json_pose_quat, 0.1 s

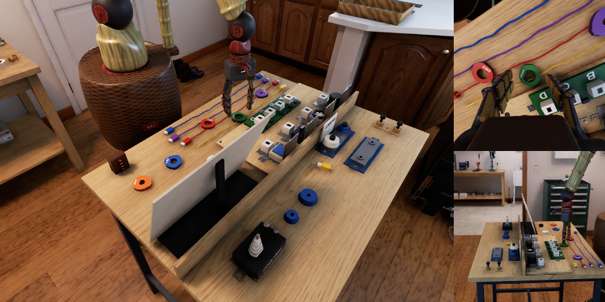R 376 288 50, -1 -1 -100, 10 99 -1, 72. Base. Camera 1081 -153 612, -64 35 -68, 49 87 -1
{"arm": {"position": [0.376, 0.288, 0.050], "rotation": [0.003, -0.051, -0.999, 0.004], "gripper": 0.072}, "base": [0.000, 0.000, 0.000]}

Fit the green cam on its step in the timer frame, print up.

{"arm": {"position": [0.378, 0.288, 0.046]}}
